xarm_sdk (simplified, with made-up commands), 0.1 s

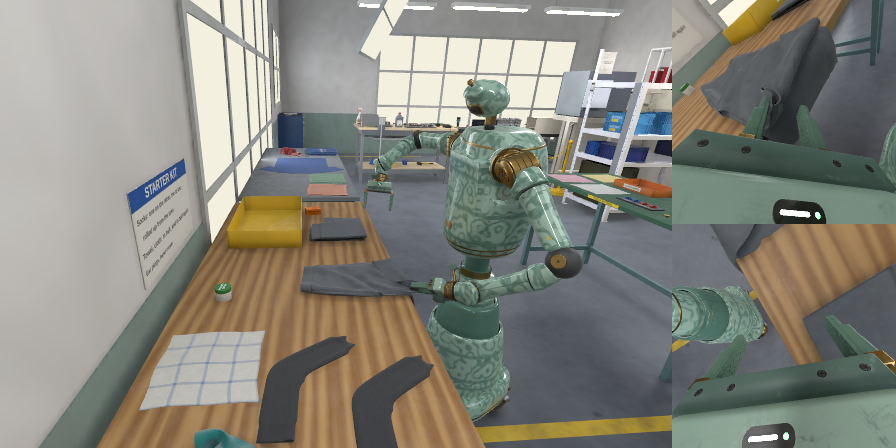R 386 -289 977, 14 41 -90, 95 -31 1, 110. L 311 179 814, 67 -68 -31, -66 -35 -67, 39. Base. Camera 726 1329 1518, -8 -93 -36, -100 8 2
right.set_servo_cartesian([385.7, -289.0, 977.0, 179.5, -25.4, 72.3])
right.set_gripper_position(850)
left.set_servo_cartesian([310.7, 179.0, 814.5, -114.6, -42.8, -118.2])
left.set_gripper_position(301)
base.move(0.0, 0.0, 0.0)

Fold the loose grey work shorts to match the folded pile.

right.set_servo_cartesian([385.7, -289.0, 977.1, 179.5, -25.4, 72.3])
left.set_servo_cartesian([305.2, 185.3, 817.4, -114.6, -42.8, -118.2])
left.set_gripper_position(341)
